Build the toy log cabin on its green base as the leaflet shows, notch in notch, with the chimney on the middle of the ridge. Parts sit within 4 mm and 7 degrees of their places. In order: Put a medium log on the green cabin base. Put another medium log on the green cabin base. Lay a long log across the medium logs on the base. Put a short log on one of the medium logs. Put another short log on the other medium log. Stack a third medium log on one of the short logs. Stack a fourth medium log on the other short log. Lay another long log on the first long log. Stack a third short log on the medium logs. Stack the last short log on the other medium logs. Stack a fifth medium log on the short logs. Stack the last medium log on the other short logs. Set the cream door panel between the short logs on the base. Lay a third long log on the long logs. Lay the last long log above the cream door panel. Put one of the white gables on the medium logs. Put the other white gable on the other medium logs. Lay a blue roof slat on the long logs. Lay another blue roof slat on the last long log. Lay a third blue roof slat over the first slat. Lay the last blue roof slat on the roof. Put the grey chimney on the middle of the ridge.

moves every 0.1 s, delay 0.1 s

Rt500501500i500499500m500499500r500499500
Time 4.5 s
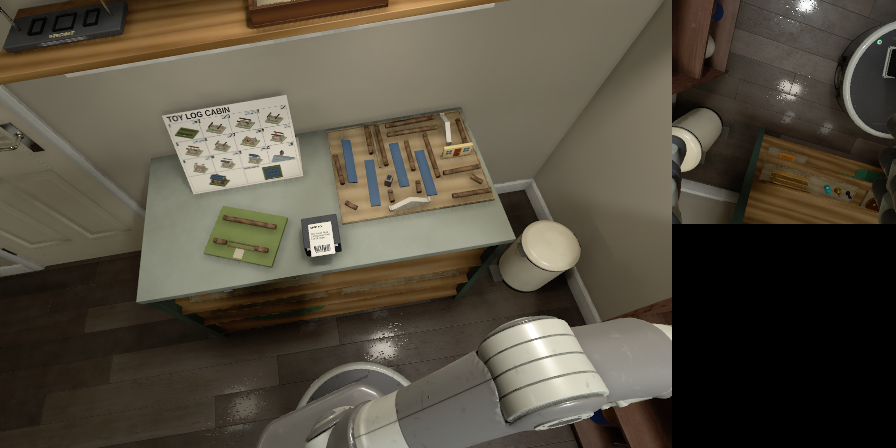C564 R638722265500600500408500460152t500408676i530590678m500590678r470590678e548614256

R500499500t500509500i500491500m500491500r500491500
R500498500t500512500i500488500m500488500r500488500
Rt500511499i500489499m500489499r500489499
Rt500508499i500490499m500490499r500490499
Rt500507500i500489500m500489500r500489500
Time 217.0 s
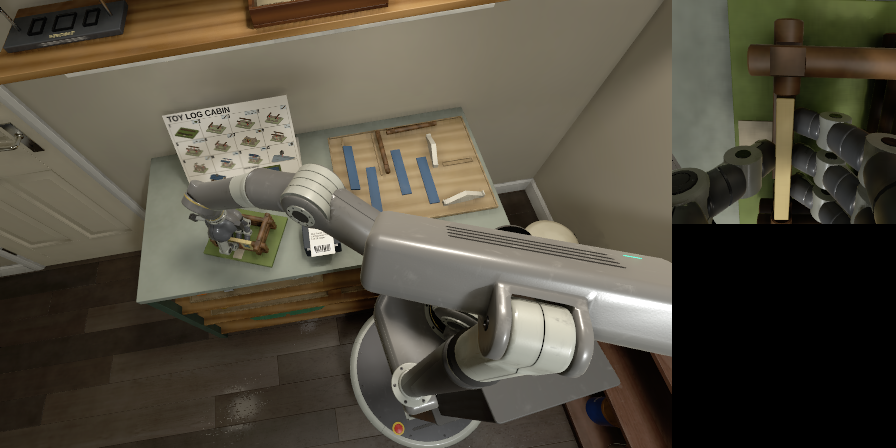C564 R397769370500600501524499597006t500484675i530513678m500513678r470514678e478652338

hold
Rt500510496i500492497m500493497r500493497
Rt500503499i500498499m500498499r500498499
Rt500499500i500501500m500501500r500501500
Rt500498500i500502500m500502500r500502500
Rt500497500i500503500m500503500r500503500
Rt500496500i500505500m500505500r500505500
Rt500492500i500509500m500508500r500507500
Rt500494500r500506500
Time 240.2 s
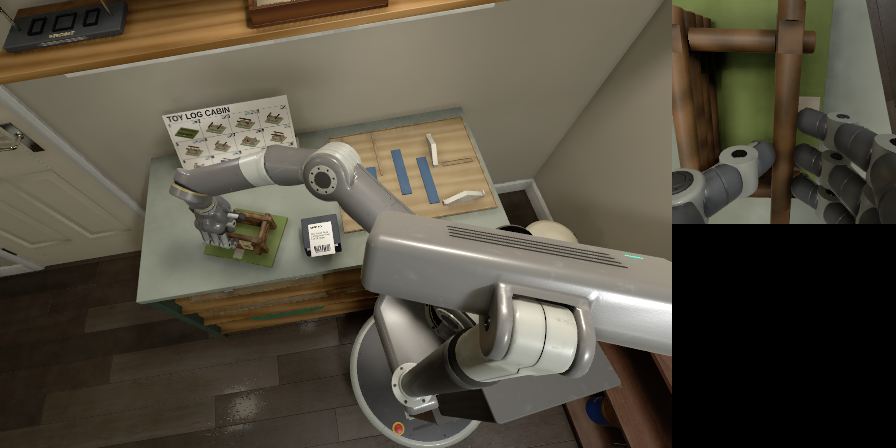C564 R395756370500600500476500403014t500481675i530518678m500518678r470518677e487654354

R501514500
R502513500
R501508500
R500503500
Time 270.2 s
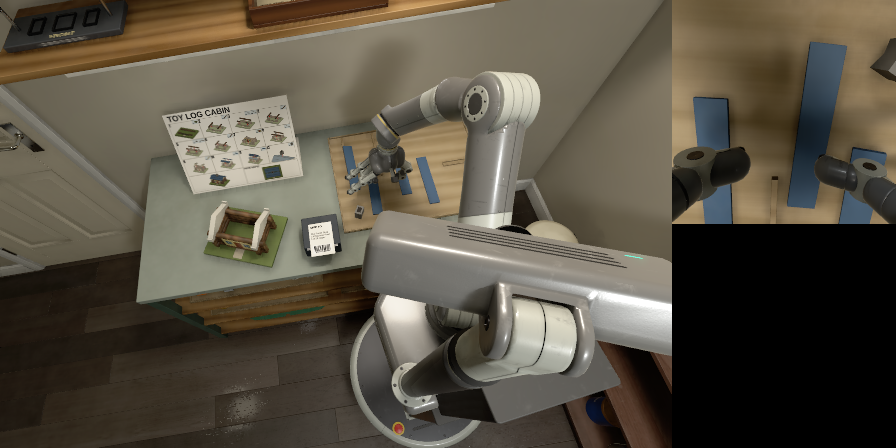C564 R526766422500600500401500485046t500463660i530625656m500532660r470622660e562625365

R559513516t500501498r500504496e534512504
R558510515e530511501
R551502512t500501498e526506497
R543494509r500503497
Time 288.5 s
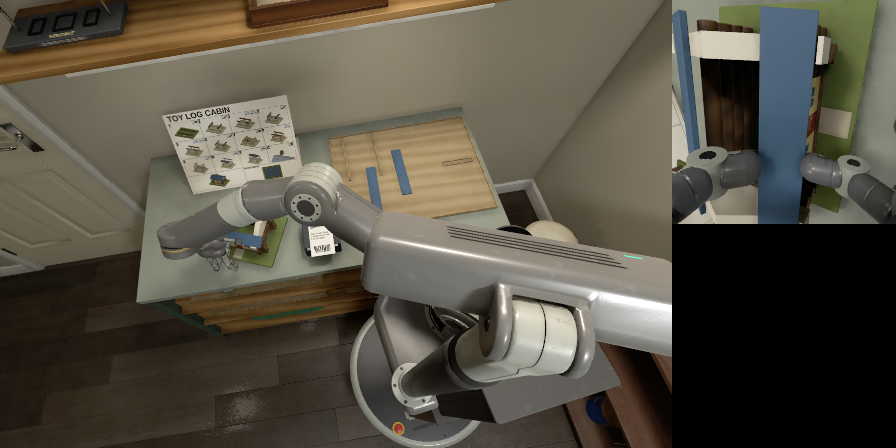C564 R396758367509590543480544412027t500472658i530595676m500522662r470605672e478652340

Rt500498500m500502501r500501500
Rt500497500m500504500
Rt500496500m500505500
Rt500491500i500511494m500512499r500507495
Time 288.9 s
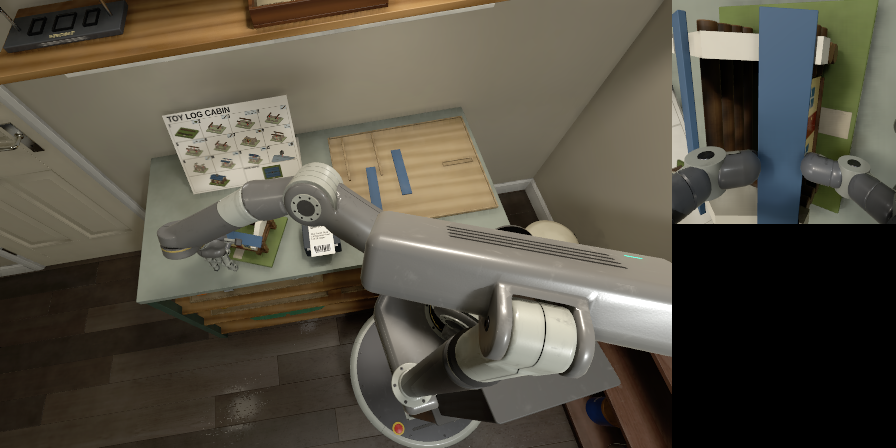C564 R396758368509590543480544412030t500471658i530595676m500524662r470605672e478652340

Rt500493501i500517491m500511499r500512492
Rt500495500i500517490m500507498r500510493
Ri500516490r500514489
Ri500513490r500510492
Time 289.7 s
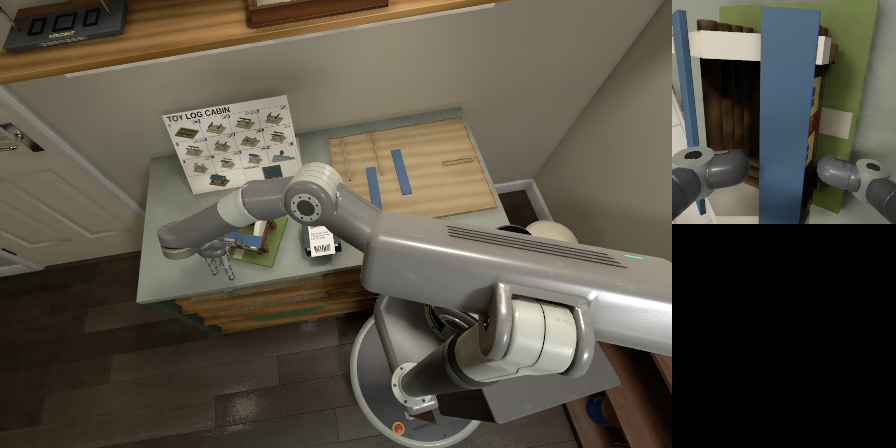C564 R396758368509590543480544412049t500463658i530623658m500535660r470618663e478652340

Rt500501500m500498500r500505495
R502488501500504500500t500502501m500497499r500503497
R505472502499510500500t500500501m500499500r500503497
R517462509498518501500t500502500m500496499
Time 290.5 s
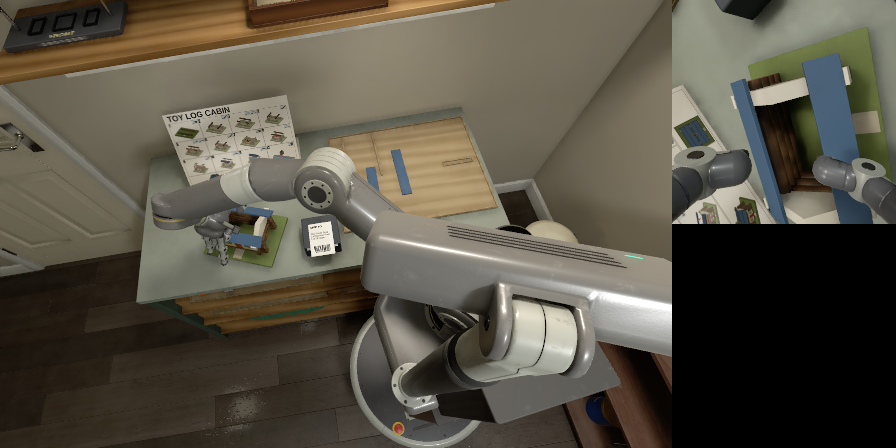C564 R409741375522592533446540426044t500464658i530625657m500531659r470621661e486643343

R554497528497539502500t500501501i500500499r500505496
R551500527497539503500t500500501i500502498m500505502r500503497
R549500526498538503500r500505496
R549500525498538503500r500502498
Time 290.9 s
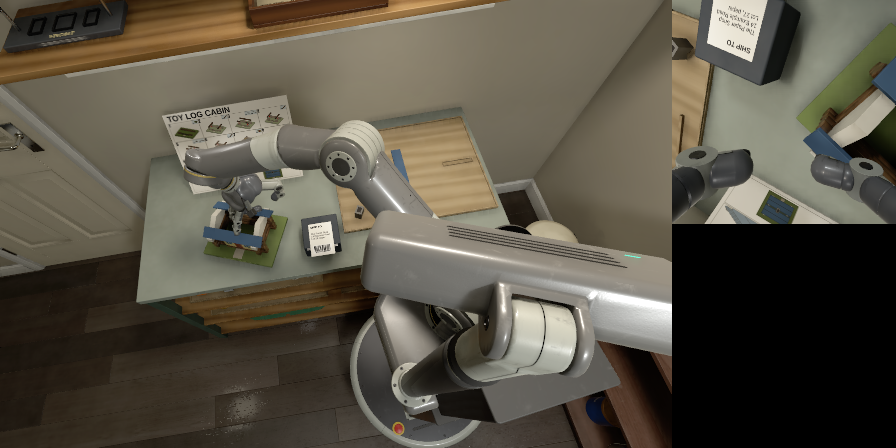C564 R432738387531594513412534468042t500466658i530624657m500530660r470623659e499637353

R548500524499538503500
R546500524500538504500e537490516
R545499523501537504500
R546499523501537503500
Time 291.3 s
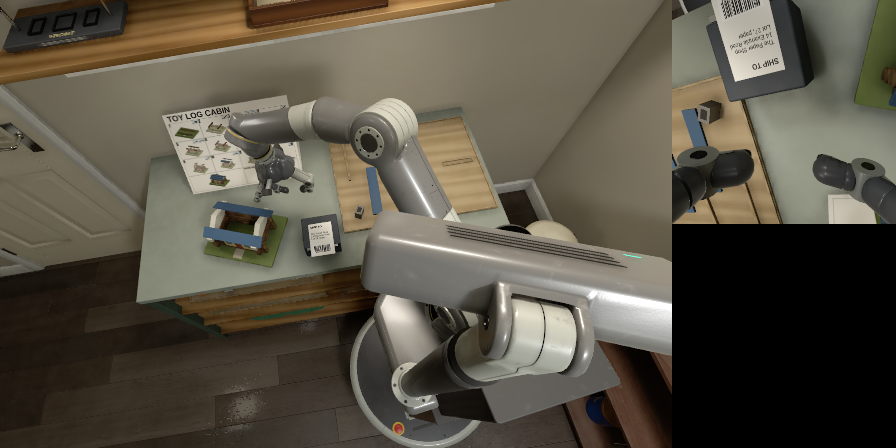C564 R453738398527596494407528523042t500466658i530625657m500531660r470624657e514632360

R545499522501537503500
R544500521502537503500
R545500521503537503500
R545499521503537503500
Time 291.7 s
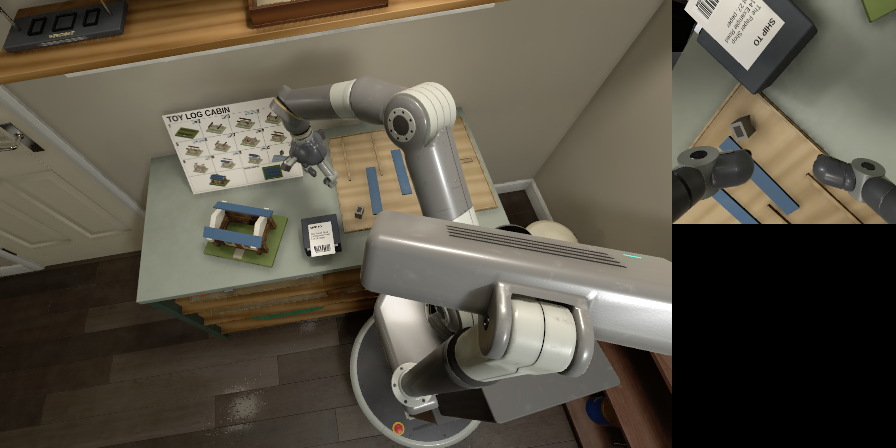C564 R470738407517597485429523566042t500466658i530625657m500531660r470624657e529626362

R544500521503537502500
R544500521503537501500
R545499522504537500500e524491494
R547500522504537500500
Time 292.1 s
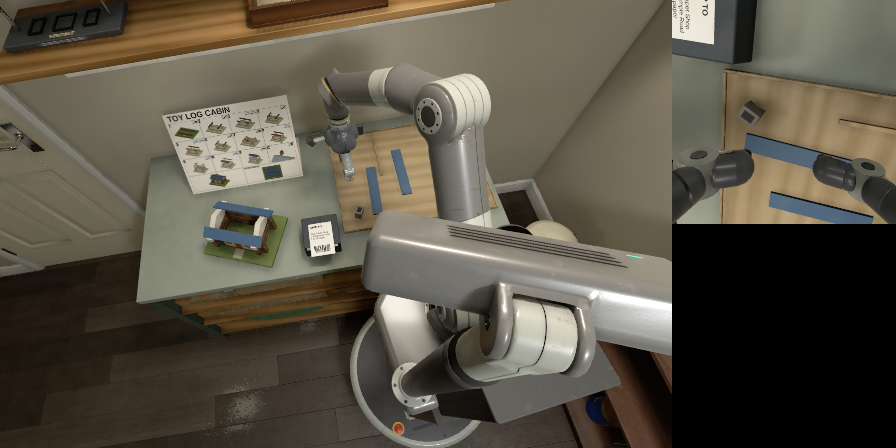C564 R492738418503599484484517597042t500466658i530625657m500531660r470624657e541621360

R547500522504537500500
R547501522504537499500
R548502523504537498500
R549510523504537497500
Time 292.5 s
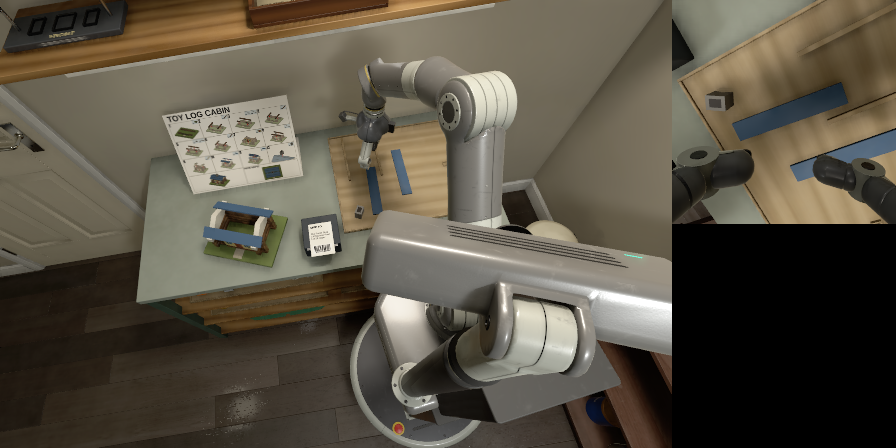C564 R513738428496599490542511590042t500466658i530625657m500531660r470624657e550618358

R549520524503537497500
R543534521503536497500
R534547516503534496500
R521551510502529496500
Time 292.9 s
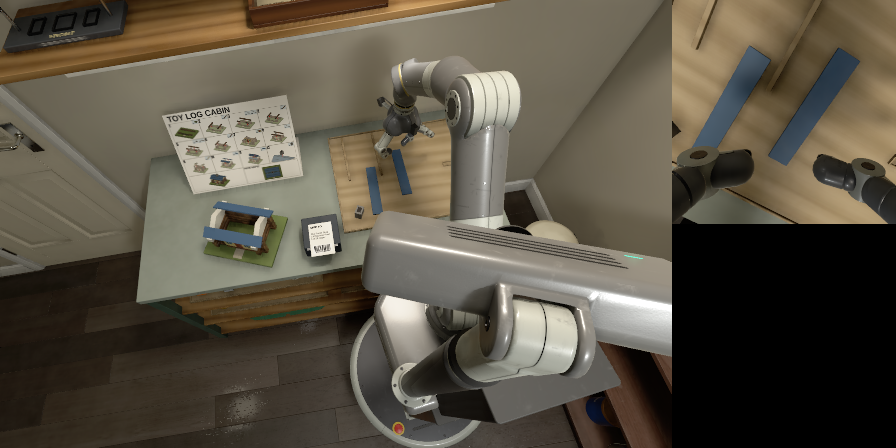C564 R532745438496600496581506559042t500466658i530625657m500531660r470625657e552621362

R510549505501524497500
R503540502501516498500e494519517
R500530500502507499500
R500517499
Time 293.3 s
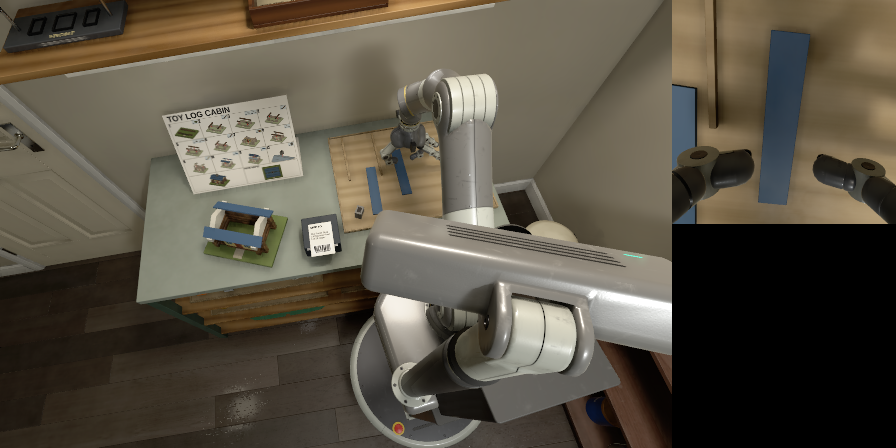C564 R540767442499600498598501520042t500466658i530625657m500531660r470625657e549631372

R499506499
hold
hold
R498509498500500499500
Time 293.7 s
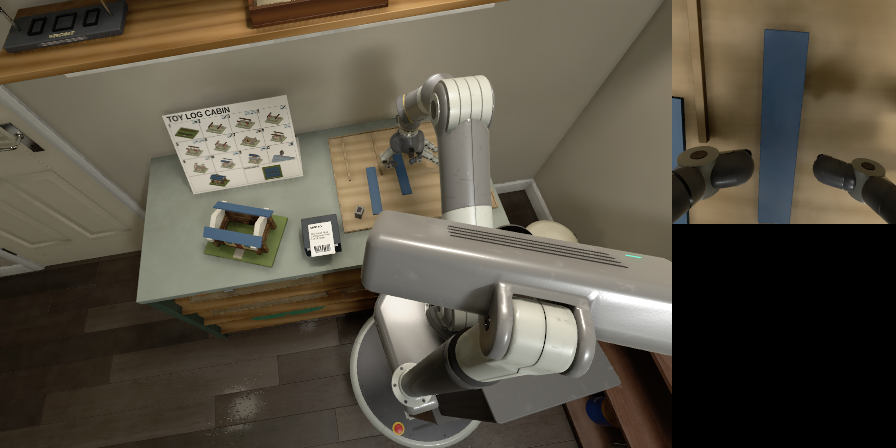C564 R540773442500600500599500516042t500466658i530625657m500531660r470625657e549633373

R497518497500501499500
R498521498500501500500
R500518500
R501512500
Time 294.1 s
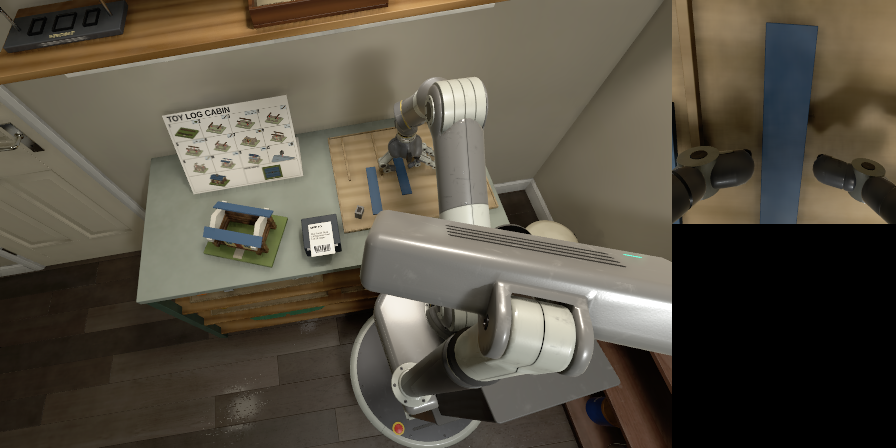C564 R539779441500600500599500515042t500466658i530625657m500531660r470625657e547637376

R500506500
hold
hold
Rt500505500m500496500
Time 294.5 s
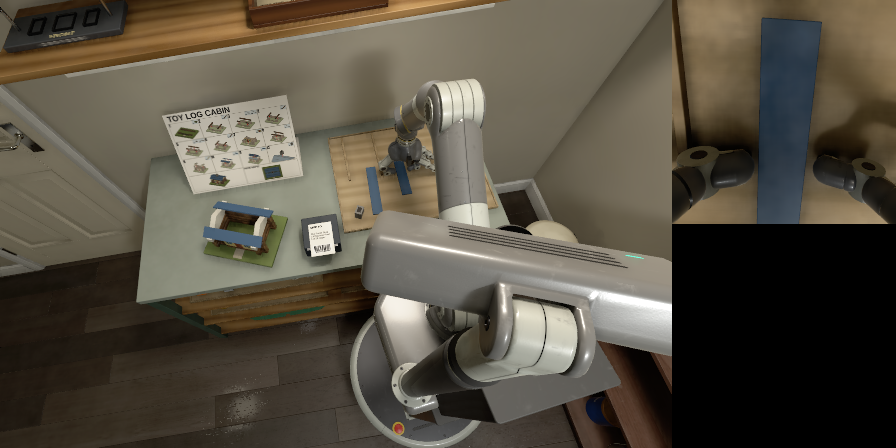C564 R540783441500600500599500515042t500466658i530625657m500531660r470625657e547639377

Rt500513500m500488500
hold
Rt500510500m500489500
Rt500499498i500499501m500496497r500499501
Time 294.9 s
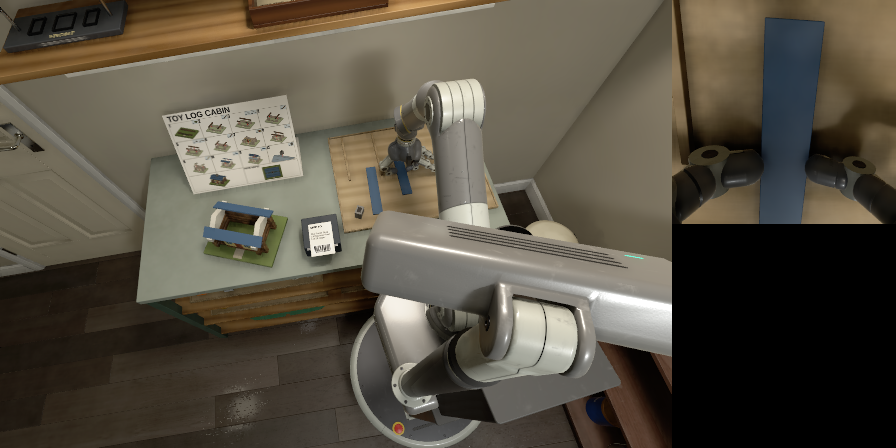C564 R539782441500600500599500515029t500473659i530625657m500526661r470625657e547639377

Ri500496504m500495496r500496503
Ri500494505r500494505
R500500500t500503498m500495498
R499499500i500498502r500496503
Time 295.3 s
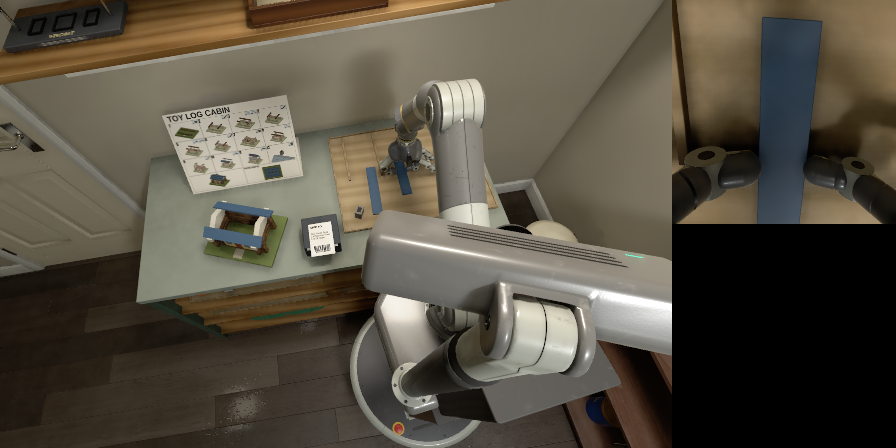C564 R540783441500600500599500515029t500471657i530620661m500524659r470620661e547639377

R499498500i500497502m500496500
R500497500m500495499r500497502
R501493500t500504499m500494498r500497502
R501489500t500505499i500497502m500493498r500497502
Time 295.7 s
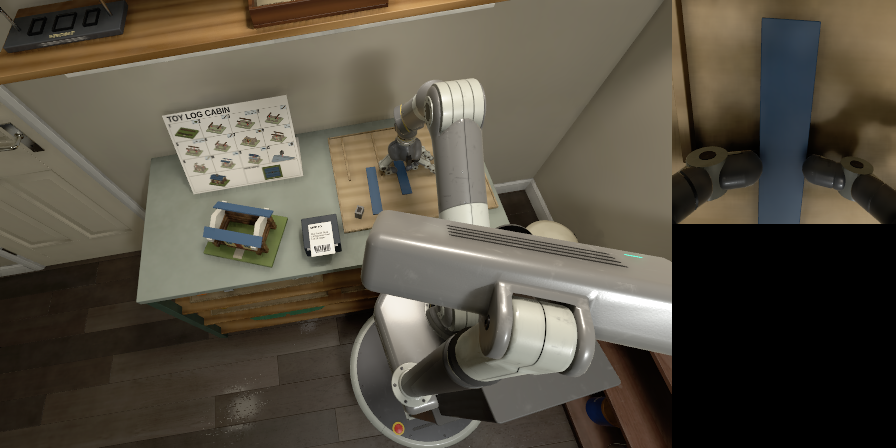C564 R539782441500600500599500515028t500472657i530617663m500524660r470617663e547638377

R500492500i500497503m500492497r500497503
Rt500506498i500496503m500491497r500497503
Ri500496503m500490496r500497503
Rt500507497i500499501m500489495r500497502
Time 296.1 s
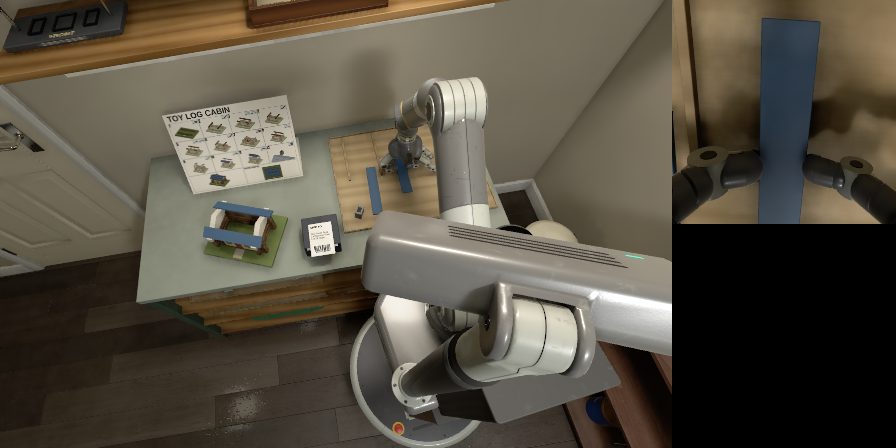C564 R539779441500600500599500515028t500472658i530613666m500524660r470614666e547636376

R500497500t500508497i500498501m500488495r500499500
R500484500
R497470498500499500500t500509496i500500499m500486494r500498501
R485459493500495500500i500497502m500485493r500496503
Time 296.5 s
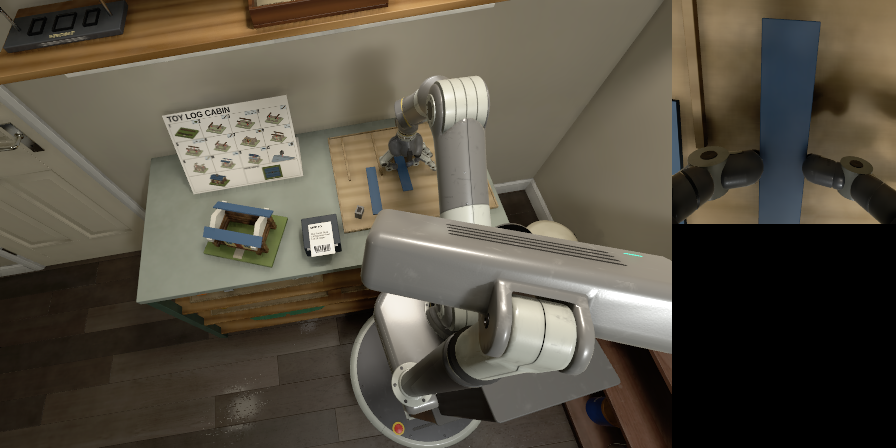C564 R539774441500600500599500516028t500473658i530610668m500524661r470611667e547635374

R471455489499491501500
R457464484499489501500t500510495i500495503m500483492r500496503e490479478
R448476480499488501500t500511495i500496502e486485482
R442486478499487501500i500496502m500482491e482491487
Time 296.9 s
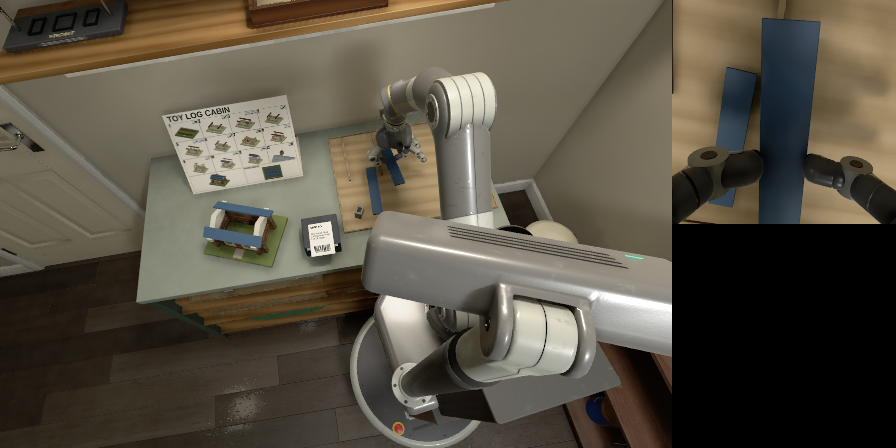C564 R525757435499600500596501529028t500473658i530607670m500524661r470607670e545624364

R440492477499486501500e481495490
R441495477499485501500t500512494i500497502m500481490r500499500e481498493
R442495477499484501500
R441496477499484501500t500513493i500496502m500479489r500498501
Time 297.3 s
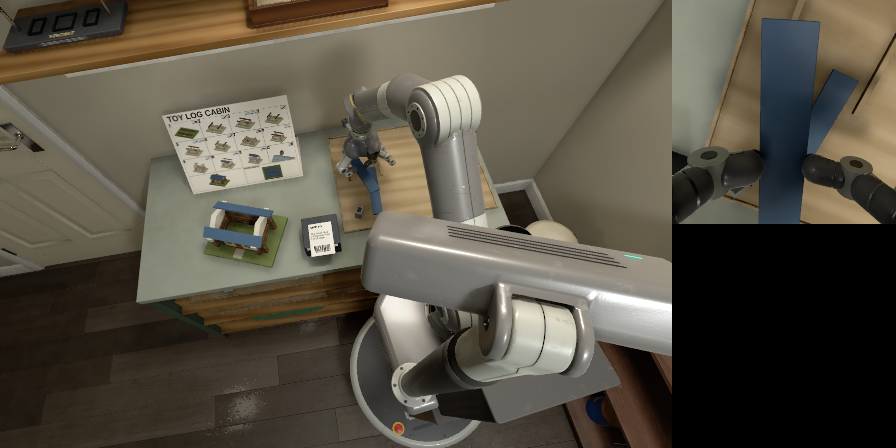C564 R499754425498600499587502550027t500473658i530603672m500524661r470605671e536621359

R441497477499484502500t500514493r500495502
R441496477498484502500i500496502m500478488r500494503
R442496477498484502500
R441496477499484502500t500515492i500497502m500476487r500496502
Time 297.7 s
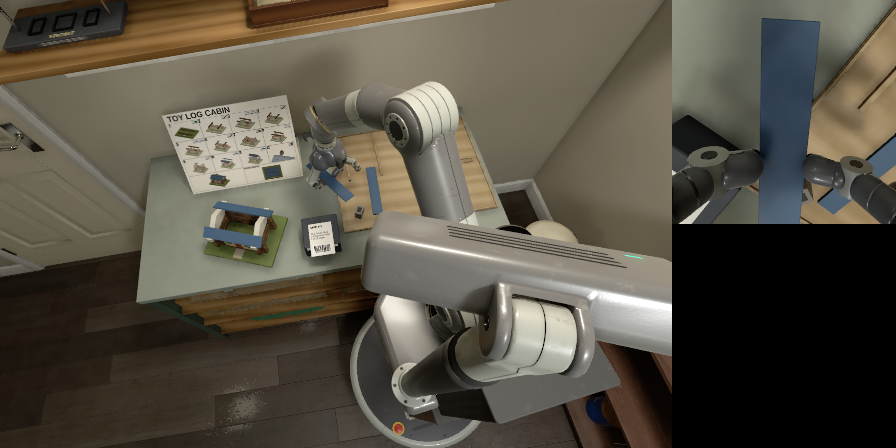C564 R472752414496600496572505570027t500473658i530599674m500524661r470600674e527622357

R441496478499484501500
R441496478499484501500i500497501r500496502e476514501
R442497477499485501500e475516502
R442496477499485501500
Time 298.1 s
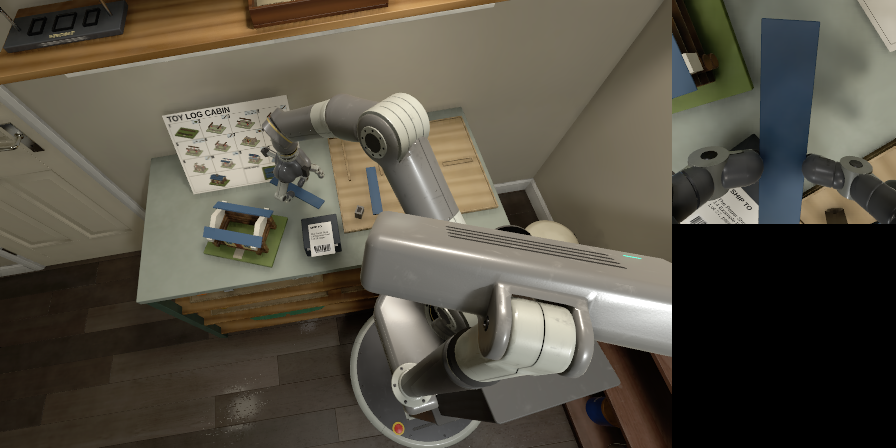C564 R446750403497600494552507585027t500473659i530596676m500523661r470596675e516627356

R441496477499486502500
R442496478499487501500
R444496479499488501500
R450497480499490501500
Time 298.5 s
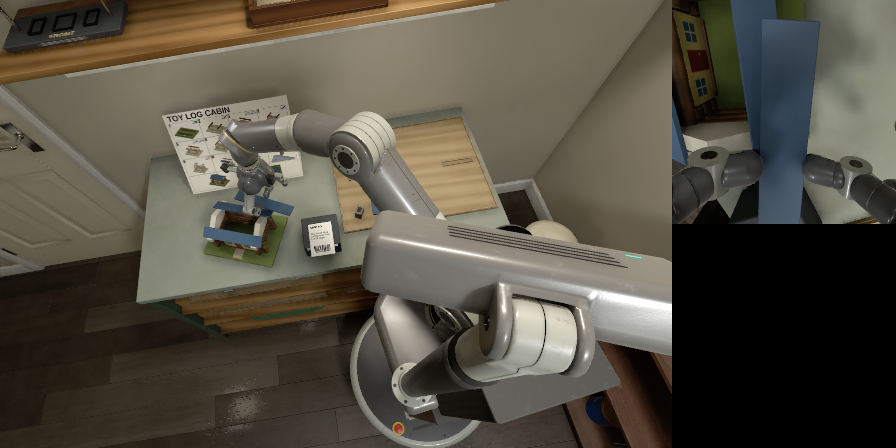C564 R420748392498600491532509594027t500473659i530595676m500523661r470595676e502636355

R459498483500493501500
R469498488500495501500
R478498492500497501500
R489499496
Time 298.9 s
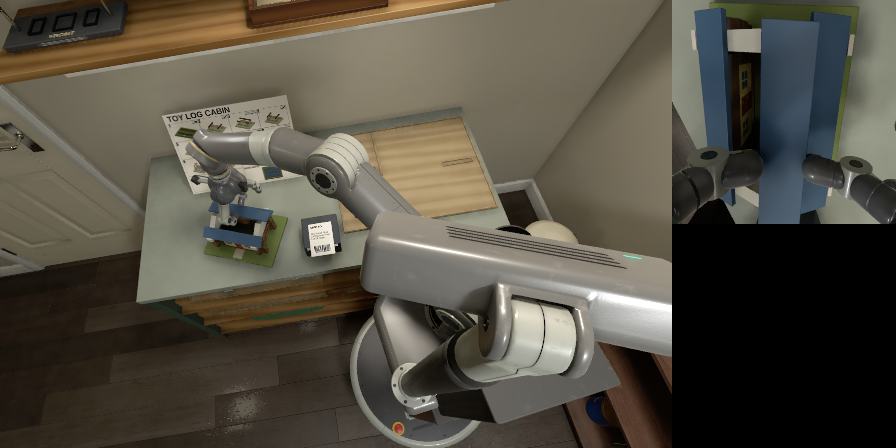C564 R403747385498599490522510597027t500473659i530595676m500523661r470595676e490647352

hold
hold
hold
R499507501
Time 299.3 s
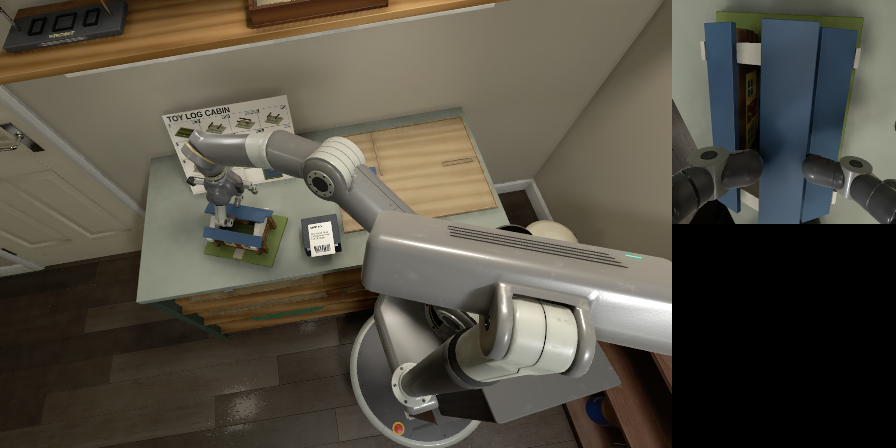C564 R401747384498599490522510597027t500473659i530595676m500523661r470595676e488648351

R499513501499499500500
R500513501
R500507501
R501503500
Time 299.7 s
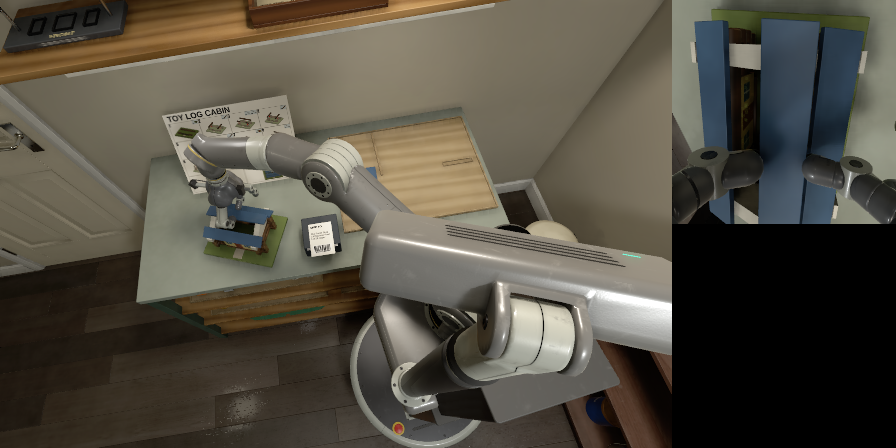C564 R401752385498599489521511597027t500473659i530595676m500523661r470595676e487651352

hold
hold
R500501500t500508496m500487494
Rt500501500m500499500
Rt500498500m500501500
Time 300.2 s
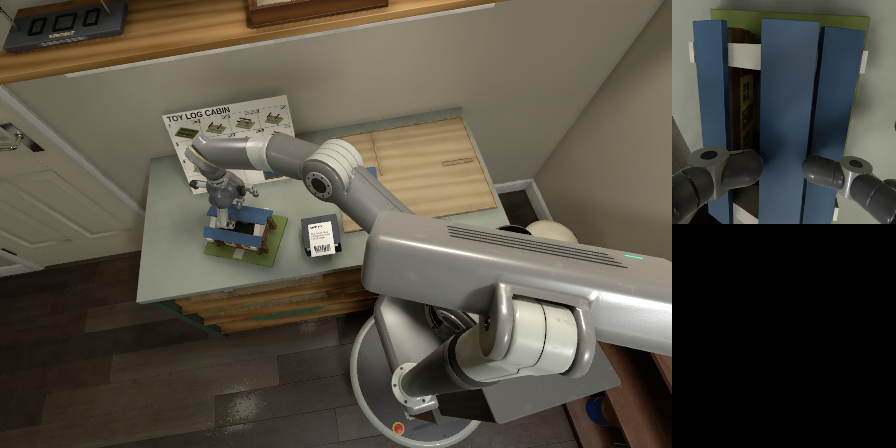C564 R401752385498599489521511597027t500473658i530595676m500523661r470595676e487651352

Rt500497500m500503500
Rt500495500m500504500
Rt500492500i500508496m500509500r500508496
Rt500492500i500519490m500509499r500517491
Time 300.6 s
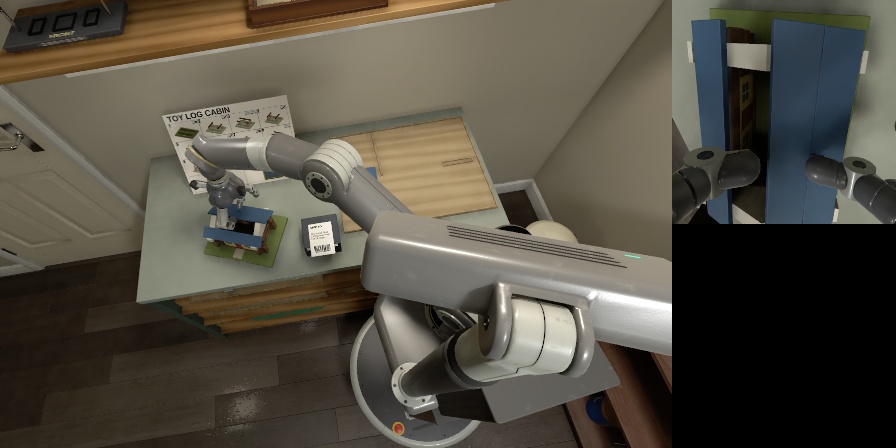C564 R401752385498599489521511597034t500470658i530595676m500527661r470595676e487651352

Ri500520488r500517490
Rt500497500i500517488r500516489
Ri500512491r500514489
Ri500509493r500511491
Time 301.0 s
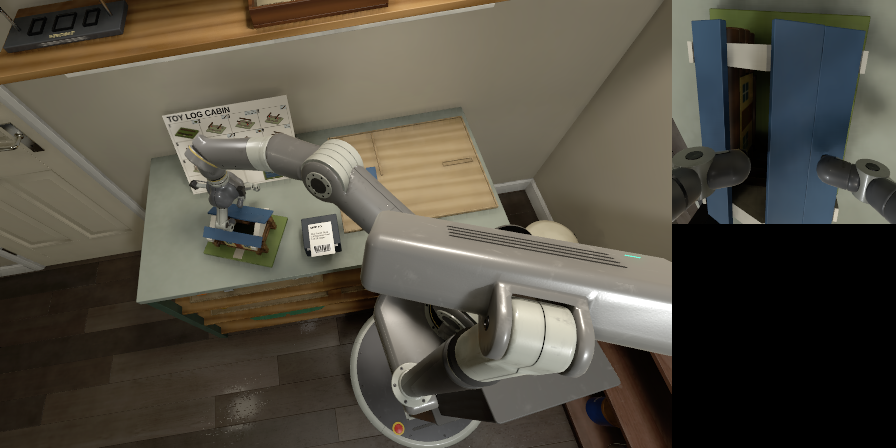C564 R401752385498599489521511597048t500463658i530617663m500534660r470615665e487651352

hold
Rr500503497
Ri500502498r500502499
hold
R506496502501501500500t500501500i500502498m500498499r500500501
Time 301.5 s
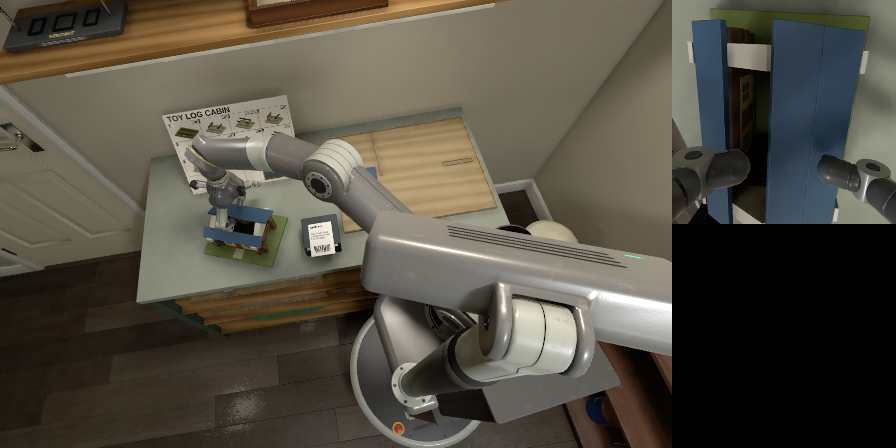C564 R401752385498599489521511597048t500463658i530623659m500535660r470624657e487651352

R517488505501503500500t500503500i500499501m500495499r500496503
R532485510500507500500t500501501i500502498m500498500r500499500e525473505
R548490515500511500500t500503499i500500499m500496499r500498502e534467506
R558496518501514499500t500500499i500503497m500502501r500503498e537465504
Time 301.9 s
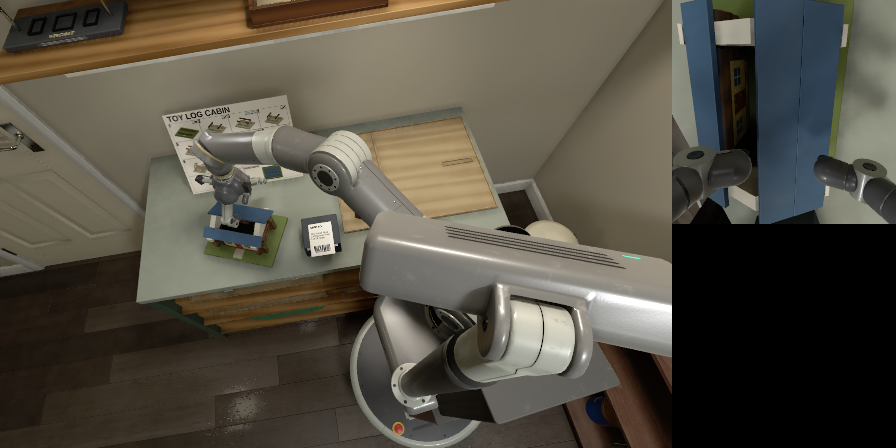C564 R406749386497600490525510596045t500464658i530622660m500532659r470622659e493644353

R561497518501516499500i500505496
R562498518501517499500t500499500i500505496
R562500519501519498500
R561500519501520498500
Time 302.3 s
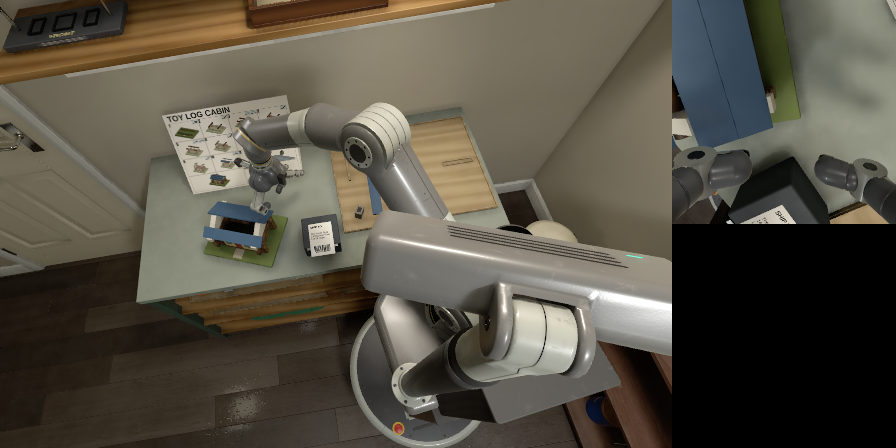C564 R435747396495600493549508587045t500465657i530624658m500533660r470625657e510629354

R560500519501520498500
R561499519501520498500
R561499519501520498500i500502498
R561500519501520498500e525489497
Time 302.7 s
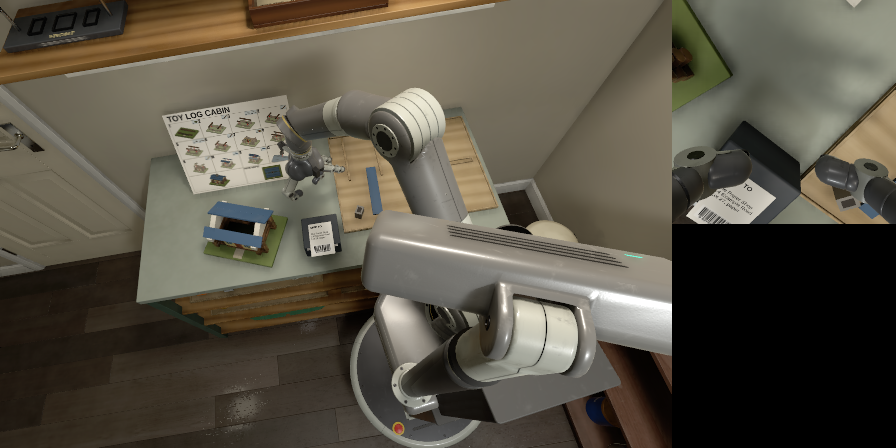C564 R462747405496600496574505567045t500465658i530623658m500533660r470625657e522620352

R561500519501520498500
R560503519501520498500
R559507518500519498500
R556517517500517498500
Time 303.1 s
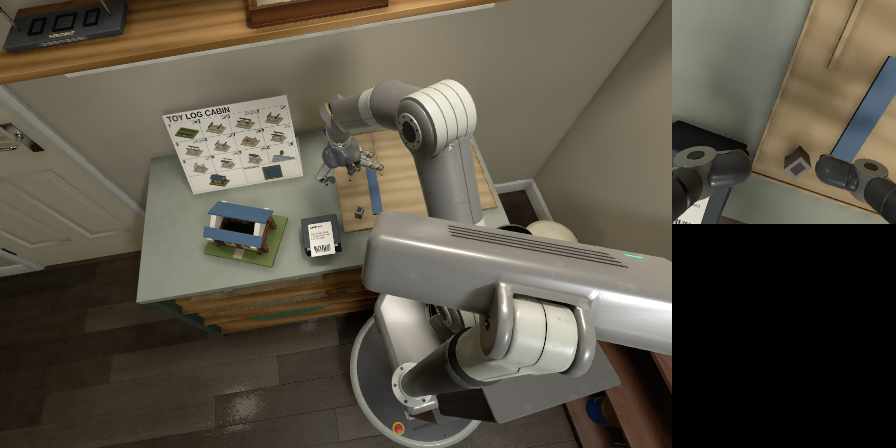C564 R489748414497600499591503541045t500465658i530623659m500533660r470625657e532616351

R550529516501515498500
R538538511500513498500
R522541507500511499500
R510537504501507499500
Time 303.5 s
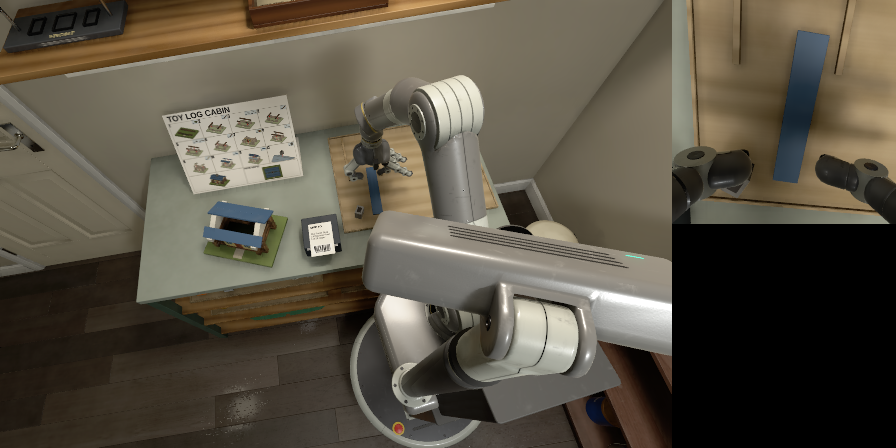C564 R511760421499600499598501518045t500465658i530623659m500533660r470625657e536620357

R503529501501503499500
R500518500
hold
R500501499
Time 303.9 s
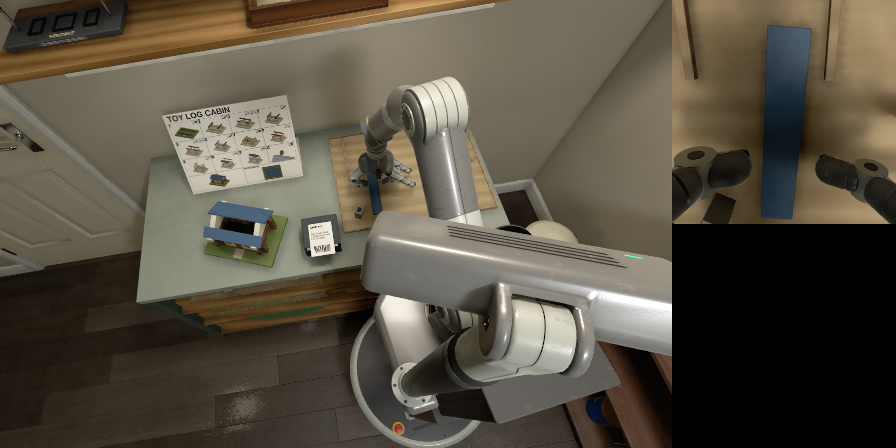C564 R514773422500600499599500511045t500465658i530623659m500533660r470625657e534627364

hold
hold
R500509500500501500500
R500518499e500510510
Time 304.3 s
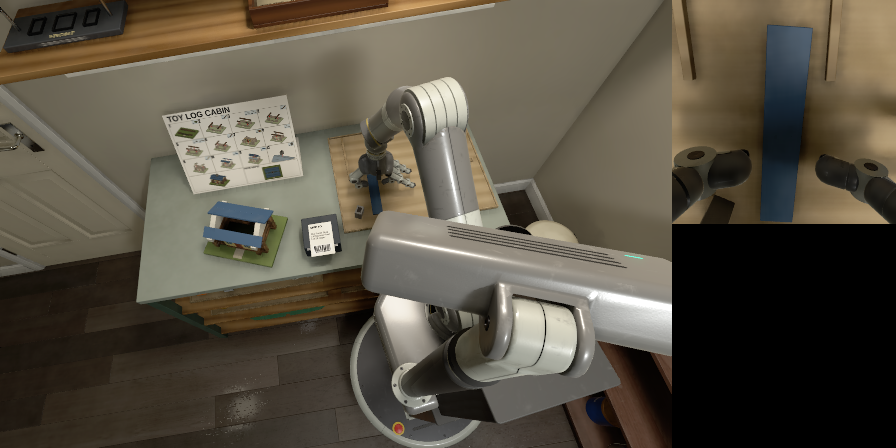C564 R514773422500600500599500511045t500465658i530623659m500533660r470625657e534627364

R500520499
R500518500
R500512500
R500506500
